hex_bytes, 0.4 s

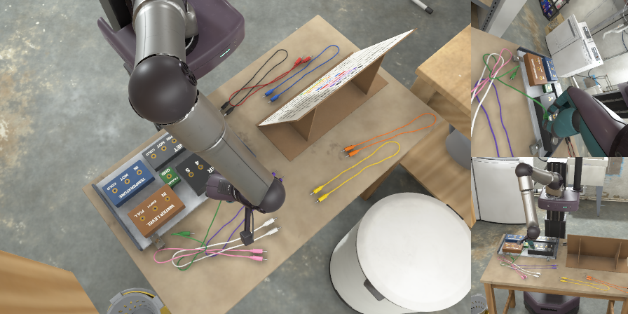R -80 1028 330, 5 95 30, -98 -1 20, 0, tips 14 36 125, 16 58 127, 7 45 66, -10 42 59, -21 41 53. Base. Camera 1149, -5 92 38, 100 5 0

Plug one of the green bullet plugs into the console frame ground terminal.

75E9D875E85BB88911FFF800800800800800800800800800800800800800800800800800800
